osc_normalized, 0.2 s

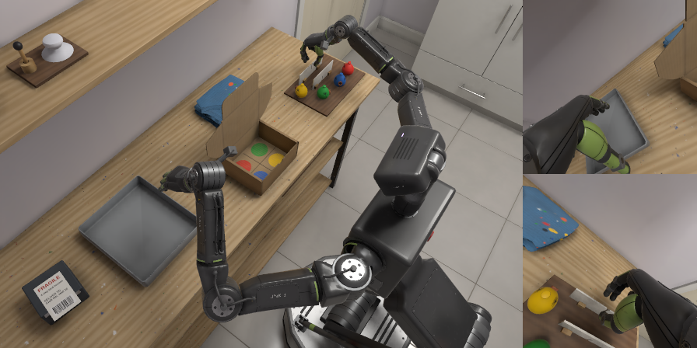R 615 -497 895, 1 0 -100, 100 1 1, 27, tips 15 25 124, 24 67 125, 6 67 125, -10 40 66, -21 39 60. L 513 289 1007, 0 0 -100, -100 0 0, 96, tips 15 12 123, 21 -106 124, 4 -106 125, -13 -107 122, -28 -104 102. Base. Camera -9 693 2015, 33 -47 -82, -80 -61 3

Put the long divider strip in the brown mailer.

[-0.008, 0.010, -0.100, 0.000, 0.000, 0.000, 0.53, 0.000, 0.009, 0.000, 0.000, 0.000, 0.000, 0.000, 0.000, 0.000, 0.000, 0.000, 0.000, 0.000, 0.000, 0.000, 0.000, 0.000, 0.000, 0.000, 0.000, 0.000, -1.00, 0.000, 0.000, 0.000, 0.000, 0.000, 0.000, 0.000, 0.000, 0.000, 0.000, 0.000, 0.000, 0.000, 0.000, 0.000, 0.000, 0.000, 0.000]
